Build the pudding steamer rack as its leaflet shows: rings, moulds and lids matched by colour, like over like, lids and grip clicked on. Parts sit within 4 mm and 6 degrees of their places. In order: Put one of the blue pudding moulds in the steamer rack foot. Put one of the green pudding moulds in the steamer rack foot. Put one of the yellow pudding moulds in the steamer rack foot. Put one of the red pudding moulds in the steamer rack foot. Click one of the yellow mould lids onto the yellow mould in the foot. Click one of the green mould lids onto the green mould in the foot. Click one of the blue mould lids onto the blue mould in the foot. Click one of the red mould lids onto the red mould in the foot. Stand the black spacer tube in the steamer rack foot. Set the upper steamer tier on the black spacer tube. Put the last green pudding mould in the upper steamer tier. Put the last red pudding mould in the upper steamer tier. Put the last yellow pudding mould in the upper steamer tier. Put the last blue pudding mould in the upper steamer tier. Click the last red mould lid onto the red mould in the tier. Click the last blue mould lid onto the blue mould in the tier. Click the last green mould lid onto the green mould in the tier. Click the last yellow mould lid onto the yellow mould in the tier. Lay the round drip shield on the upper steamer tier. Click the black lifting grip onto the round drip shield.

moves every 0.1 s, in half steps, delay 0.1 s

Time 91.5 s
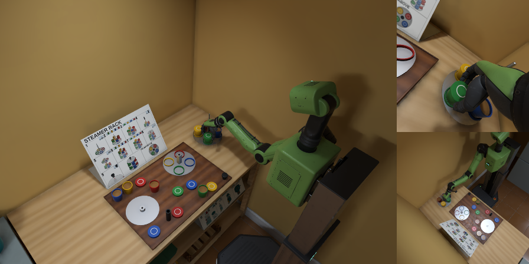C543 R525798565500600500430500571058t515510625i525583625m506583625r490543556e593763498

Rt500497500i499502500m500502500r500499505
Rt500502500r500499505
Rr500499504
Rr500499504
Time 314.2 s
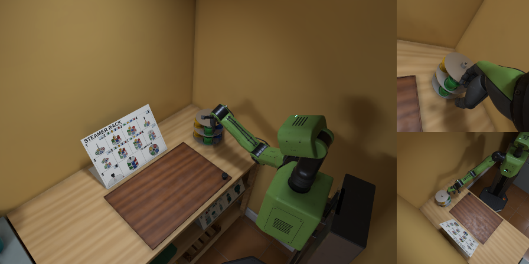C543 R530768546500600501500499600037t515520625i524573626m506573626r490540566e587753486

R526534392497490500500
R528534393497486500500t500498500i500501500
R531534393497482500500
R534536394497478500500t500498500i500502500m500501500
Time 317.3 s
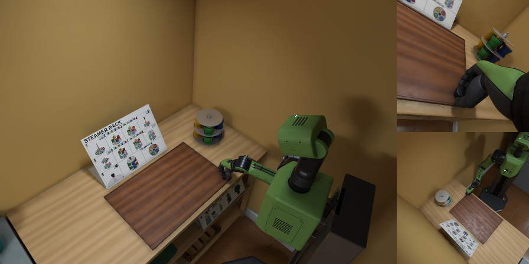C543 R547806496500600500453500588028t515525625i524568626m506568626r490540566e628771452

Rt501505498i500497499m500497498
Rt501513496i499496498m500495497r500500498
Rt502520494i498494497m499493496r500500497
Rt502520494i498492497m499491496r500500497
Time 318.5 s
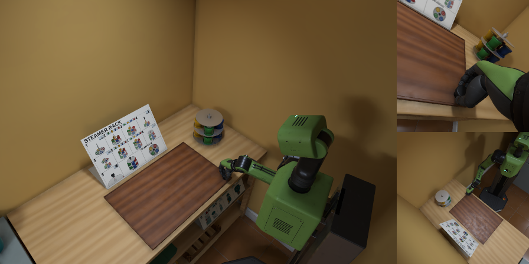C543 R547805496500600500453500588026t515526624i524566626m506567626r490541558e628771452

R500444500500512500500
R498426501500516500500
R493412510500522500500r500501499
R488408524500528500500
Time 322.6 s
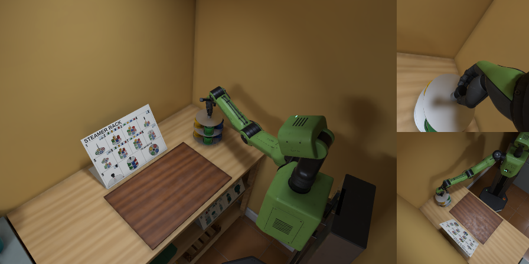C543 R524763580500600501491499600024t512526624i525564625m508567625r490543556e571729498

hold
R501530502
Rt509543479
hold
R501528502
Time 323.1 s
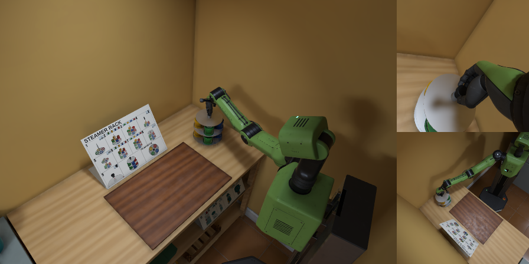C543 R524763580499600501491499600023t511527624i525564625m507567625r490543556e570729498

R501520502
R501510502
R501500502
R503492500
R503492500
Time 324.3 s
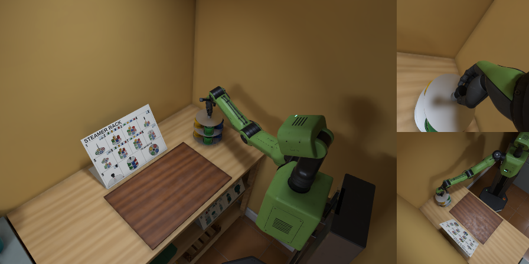C543 R524763580500600500491500600024t511526624i525564625m506567626r490543556e570729498

Rt500497500i500503500m501503500
Rt500497500i500504500m501504500
Rt502492500i499510500m500508500r500498505
Rt503494500i499508500m499505500r500497506
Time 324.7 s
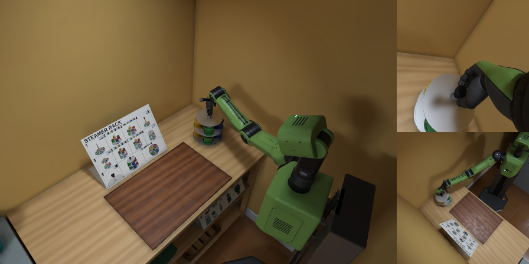C543 R525763581500600500491500600032t511522624i525568625m507571626r490543556e571729498

Rt503497500i499505500r500498507
Rr500500506
Rt501501500
hold
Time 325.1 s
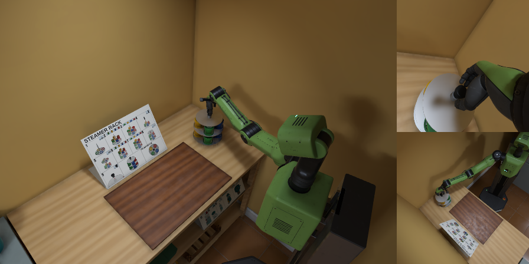C543 R525763581500600500491500600043t514517624i524576625m506576626r490540563e571729498

Rr500500501
hold
hold
R499486498503498500500
R500470497508498501500
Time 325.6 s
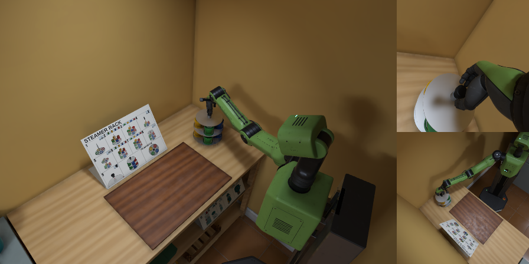C543 R525763580500600500491500600043t515518624i524576625m506576626r490540566e571729498

R505454489513498501500
R509446481514500502500t500497500i500503500m500503500
R514448468514502502500
R518458457513502501500t500496500i500504500m500504499
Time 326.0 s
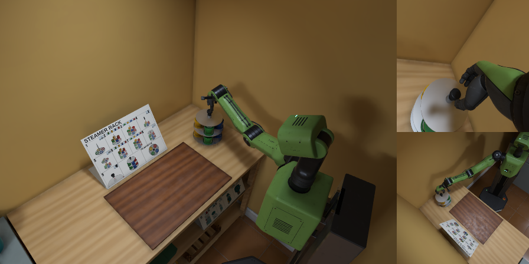C543 R526751577499599511491489599047t515516624i524578625m506578626r490540566e576734497

R524464448512504499500t500496500i500503500m500504499
R526466444510504500500i500503500m500503500
R529466437510504500500t501495500i500505500m500505500
R531464433513504501500i500504500m500503500
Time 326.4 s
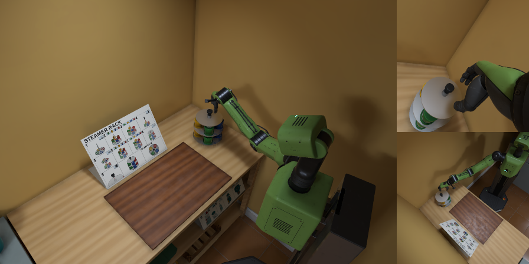C543 R531745568499598519493481598054t514512624i524581625m506582625r490540566e583740496

R531462433513502501500t500494500i500506500m500506500
R530464436510502500500t500497500i500503500m500503500
R524472448507500500500t500496500i500504500m500504500
R516480464504500499500t500497500
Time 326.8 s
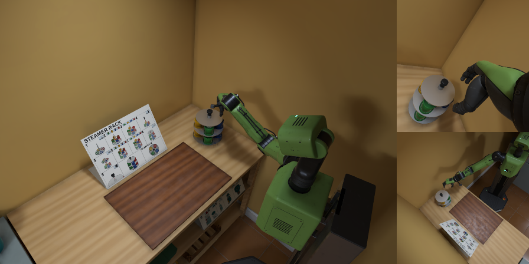C543 R537737554498596528494472596065t515507624i524587625m506587625r490540566e593744495

R507490483503500500500
hold
hold
hold
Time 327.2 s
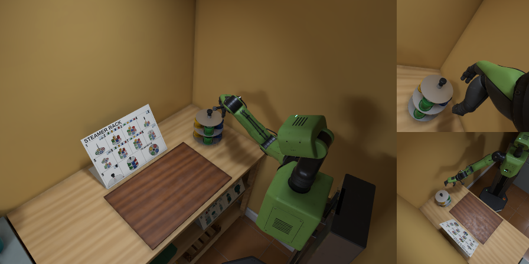C543 R539735551498595530494470595069t515505624i524589625m506589625r490540566e596744495

hold
hold
hold
hold
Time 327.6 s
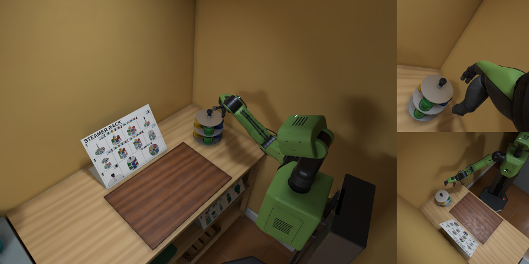C543 R539735551498595530494470595069t515505624i524589625m506589625r490540566e596744495

hold
hold
hold
hold
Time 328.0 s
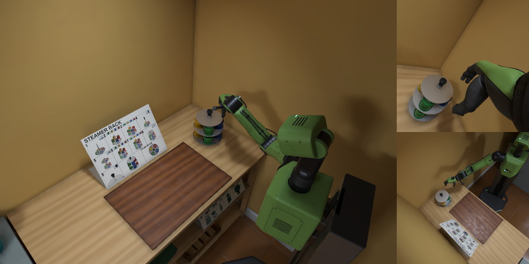C543 R539735551498595530494470595069t515505624i524589625m506589625r490540566e596744495

done
